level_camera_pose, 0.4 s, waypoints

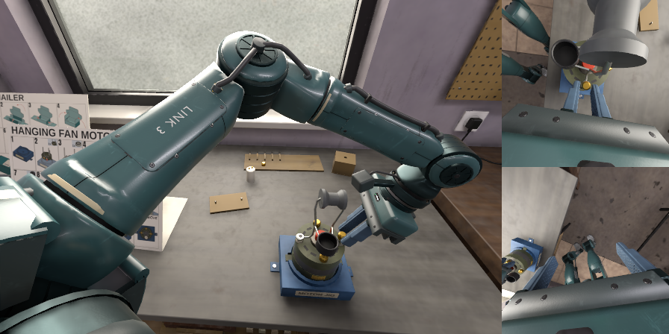R 396 243 37, 0 100 1, 57 0 -82, 110. L 193 379 271, -40 91 6, 16 0 99, 21. Base. Camera 527, 0 61 79, 100 0 0
R599561259500600501557500418110 L548595318460591506516500599021 B500500500

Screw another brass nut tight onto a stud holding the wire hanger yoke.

L547595319470592473431500573021
